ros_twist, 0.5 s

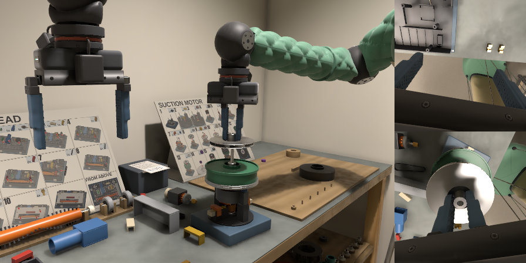R 531 36 1052, 0 0 -100, -78 -62 0, 19. L 456 408 1106, 0 0 -100, 0 -100 0, 110. Base. Camera -29 580 1204, 77 -61 -18, -62 -79 1

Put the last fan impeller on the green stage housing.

right_twist: {linear: {x: 0.000, y: -0.004, z: -0.001}, angular: {x: 0.00, y: 0.00, z: 0.00}}
right_gripper: {position: 0.000}
left_twist: {linear: {x: 0.000, y: 0.000, z: 0.000}, angular: {x: 0.00, y: 0.00, z: 0.00}}
left_gripper: {position: 0.110}
cmd_vel: {linear: {x: 0.000, y: 0.000}, angular: {z: 0.000}}
